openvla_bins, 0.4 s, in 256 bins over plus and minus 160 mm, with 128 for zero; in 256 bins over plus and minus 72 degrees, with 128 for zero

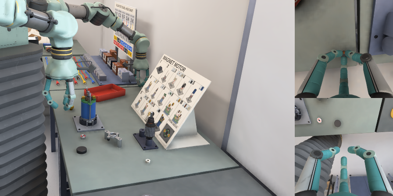R -266 18 953, -9 93 36, -22 33 -92, 25, tips 0 -21 146, 18 10 147, -18 10 147. L -40 -83 1739, -3 93 36, -66 -29 69, 6, tips 0 12 147, 10 -6 147, -8 -5 146. Base. Camera 1378, 8 -93 -36

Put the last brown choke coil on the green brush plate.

128 128 128 128 128 128 45 128 128 128 128 128 128 128 128 128 128 126 127 128 128 128 0 128 128 128 128 128 128 128 128 128 128 128 128
